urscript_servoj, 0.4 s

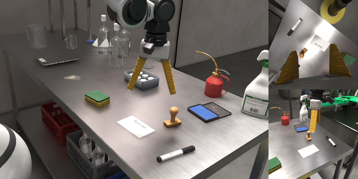R joints 54 32 135 0 91 -54, 351 -436 159, 0 1 -100, 0 100 1, 111. Torso joints 247. Camera -410 -465 522, 90 10 -43, 13 -99 4
servoj([0.9372, 0.5570, 2.3513, 0.0016, 1.5801, -0.9380])
rq_move(0)
set_torso([0.247])

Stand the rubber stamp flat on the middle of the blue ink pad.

servoj([0.9362, 0.7801, 2.2775, 0.0004, 1.5726, -0.9369])
